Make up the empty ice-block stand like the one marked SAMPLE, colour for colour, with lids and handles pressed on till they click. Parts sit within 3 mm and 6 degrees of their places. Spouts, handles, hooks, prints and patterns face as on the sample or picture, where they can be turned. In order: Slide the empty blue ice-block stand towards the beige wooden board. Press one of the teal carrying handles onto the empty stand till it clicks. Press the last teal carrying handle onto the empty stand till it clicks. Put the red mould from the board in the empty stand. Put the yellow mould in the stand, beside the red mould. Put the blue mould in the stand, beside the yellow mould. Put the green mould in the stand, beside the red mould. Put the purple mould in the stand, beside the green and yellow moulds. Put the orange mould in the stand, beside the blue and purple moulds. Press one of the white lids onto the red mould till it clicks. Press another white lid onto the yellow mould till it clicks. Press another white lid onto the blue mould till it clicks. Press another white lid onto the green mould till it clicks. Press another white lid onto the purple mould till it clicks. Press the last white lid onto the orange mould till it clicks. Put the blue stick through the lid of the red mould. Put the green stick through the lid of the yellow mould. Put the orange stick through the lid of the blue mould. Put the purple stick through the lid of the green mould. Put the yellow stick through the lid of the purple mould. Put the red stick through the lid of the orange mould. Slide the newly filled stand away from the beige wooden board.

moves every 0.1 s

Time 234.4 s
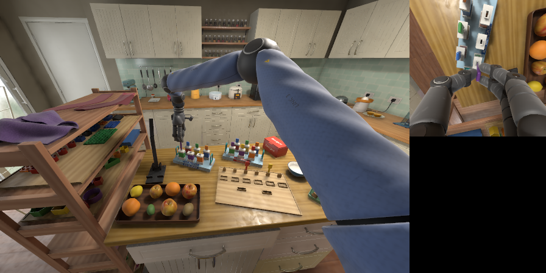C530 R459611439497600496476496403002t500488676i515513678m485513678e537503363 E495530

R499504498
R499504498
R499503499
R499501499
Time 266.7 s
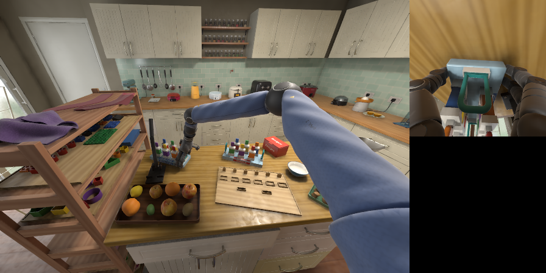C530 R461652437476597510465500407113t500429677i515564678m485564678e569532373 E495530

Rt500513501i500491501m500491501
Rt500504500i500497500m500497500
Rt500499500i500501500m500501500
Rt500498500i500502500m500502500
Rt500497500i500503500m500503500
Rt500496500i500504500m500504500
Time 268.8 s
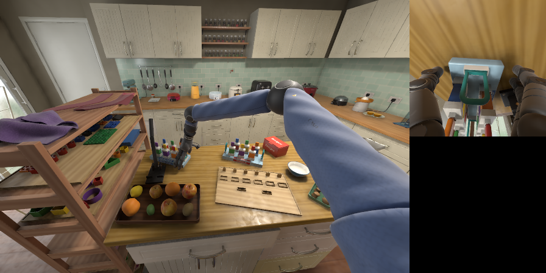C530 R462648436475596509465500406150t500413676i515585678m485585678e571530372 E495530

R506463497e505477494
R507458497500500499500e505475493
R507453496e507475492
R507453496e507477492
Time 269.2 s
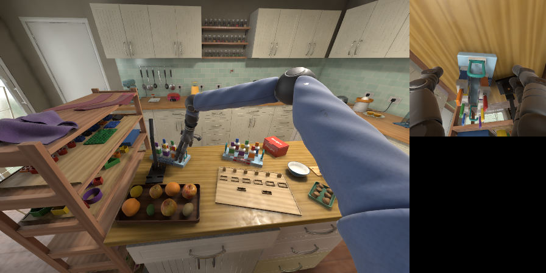C530 R465631435476596510465501406150t500413676i515585678m485585678e574519369 E495530

R507453496e507476491
R507455497e506477491
R506461497
R504469497
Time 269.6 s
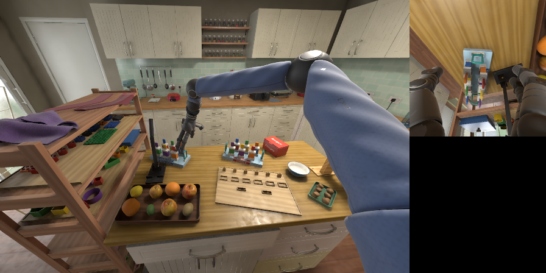C530 R468613434476596510465501406150t500413676i515585678m485585678e578509365 E495530

R502479497
R501487498
R500493499
hold
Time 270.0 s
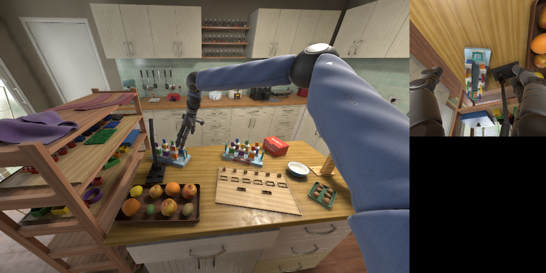C530 R469607434476597509465500406150t500413676i515585678m485585678e579506363 E495530

hold
hold
hold
hold
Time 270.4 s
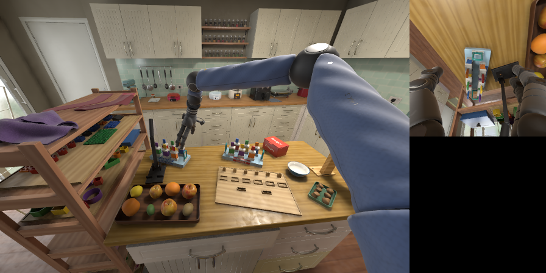C530 R469607434476597509465500406150t500413676i515585678m485585678e579506363 E495530

hold
hold
hold
hold
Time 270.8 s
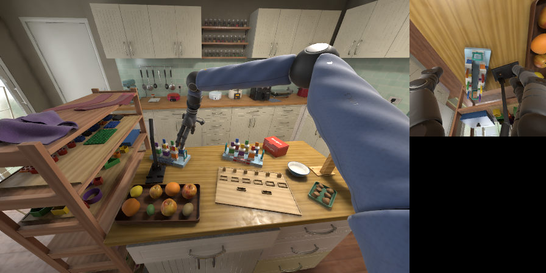C530 R469607434476597509465500406150t500413676i515585678m485585678e579506363 E495530

done
